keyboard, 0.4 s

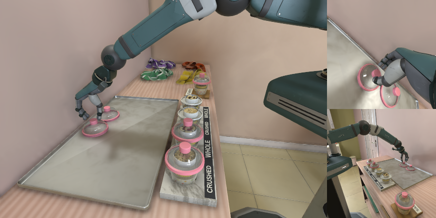R -268 310 548, 0 100 0, -99 0 16, 37, tips 15 21 124, 21 73 126, 4 72 125. Base. Camera 375, -1 46 89, 100 2 0

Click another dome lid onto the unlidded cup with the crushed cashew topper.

> d1 f14
